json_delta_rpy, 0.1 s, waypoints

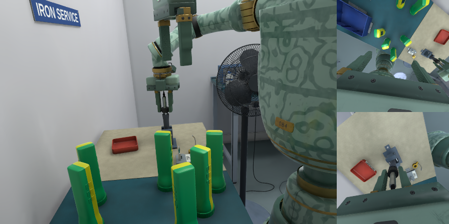R 353 -360 146, 0 0 -100, -87 48 0, 31. L 412 -26 358, 0 0 -100, 0 -100 0, 110. Base. Camera 564 434 400, -26 -92 -31, -95 29 -7

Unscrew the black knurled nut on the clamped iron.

{"right": {"position": {"x": -0.4, "y": -0.6, "z": 4.0}, "rotation": {"roll": 0.1, "pitch": 0.1, "yaw": -0.5}, "grip": 0.35}, "left": {"position": {"x": -1.1, "y": 0.1, "z": 0.2}, "rotation": {"roll": 0.0, "pitch": -0.1, "yaw": 0.0}}, "base": {"forward": 0.1, "left": 0.0, "turn_left": 0.0}}
